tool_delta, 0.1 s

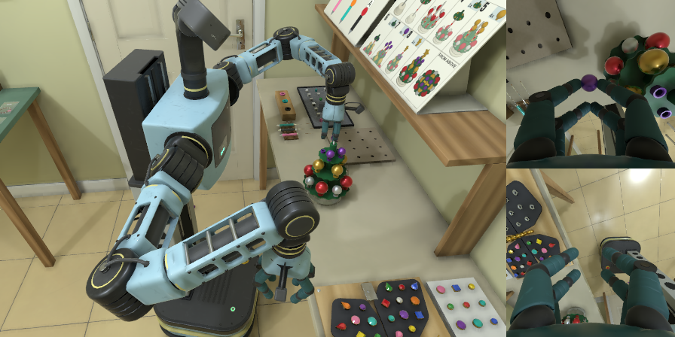R 56 597 339, 0 100 0, -98 0 19, 32, tips 19 -24 131, 19 24 131, -19 23 131, -19 -24 131. L 253 655 923, 0 100 1, -20 1 -98, 19, tips 19 16 131, 19 -20 131, -19 -6 127, -19 6 127. Base. Camera 1601, 0 65 76, 100 0 0

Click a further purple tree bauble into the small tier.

R500500500500500500499t500501500i500500500m500500500r500500500 L473552449500497518485t500487496i500520493m500507496r500493496 B500500500
